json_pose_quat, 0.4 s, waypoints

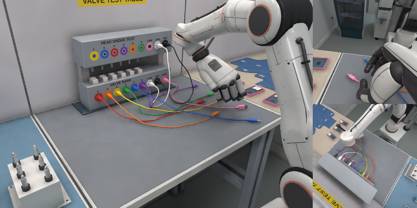R 517 -227 909, 0 -49 -87, -100 6 -3, 9, tips 24 45 155, 25 88 157, 9 61 105, -14 57 94, -31 55 84. Base. Camera -83 460 1312, 77 -45 -45, -50 -87 1
{"arm": {"position": [0.517, -0.227, 0.909], "rotation": [0.173, 0.660, -0.707, 0.185], "gripper": 0.009, "thumb": [0.024, 0.045, 0.155], "index": [0.025, 0.088, 0.157], "middle": [0.009, 0.061, 0.105], "ring": [-0.014, 0.057, 0.094], "little": [-0.031, 0.055, 0.084]}, "base": [0.000, 0.000, 0.000]}

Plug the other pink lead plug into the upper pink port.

{"arm": {"position": [0.516, -0.230, 0.888], "rotation": [0.212, 0.567, -0.782, 0.151], "thumb": [0.024, 0.044, 0.155], "middle": [0.009, 0.062, 0.105], "little": [-0.030, 0.055, 0.084]}}
